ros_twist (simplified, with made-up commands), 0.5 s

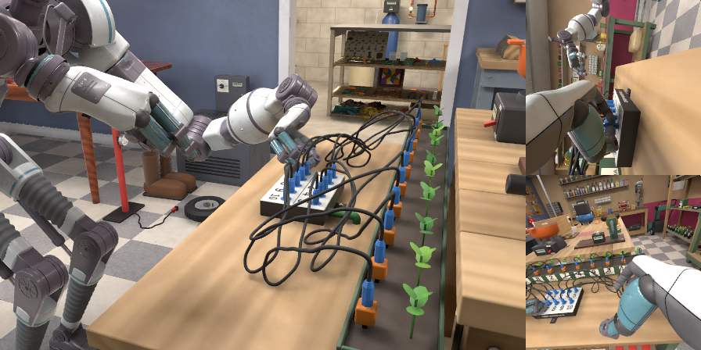R 701 -296 197, 17 62 -76, 97 -25 1, 50, tips 21 9 154, 21 106 155, 9 55 93. L 823 65 48, 68 -44 -59, 38 90 -23, 0, tips 20 -43 133, 27 -68 137, 9 -56 78. Base. Camera 1084 -857 409, -35 86 -37, 93 37 0

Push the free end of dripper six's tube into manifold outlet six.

right_twist: {linear: {x: 0.000, y: 0.000, z: 0.000}, angular: {x: 0.00, y: 0.00, z: 0.00}}
right_gripper: {position: 0.050}
right_thumb: {thumb_x: 0.000, thumb_y: 0.000, thumb_z: 0.000}
right_index: {index_x: 0.000, index_y: 0.000, index_z: 0.000}
right_middle: {middle_x: 0.000, middle_y: 0.000, middle_z: 0.000}
left_twist: {linear: {x: 0.001, y: 0.000, z: -0.015}, angular: {x: -0.08, y: 0.06, z: -0.01}}
left_gripper: {position: 0.000}
left_thumb: {thumb_x: -0.003, thumb_y: 0.006, thumb_z: 0.006}
left_index: {index_x: -0.002, index_y: -0.005, index_z: 0.007}
left_middle: {middle_x: 0.000, middle_y: 0.000, middle_z: 0.000}
cmd_vel: {linear: {x: 0.000, y: 0.000}, angular: {z: 0.000}}
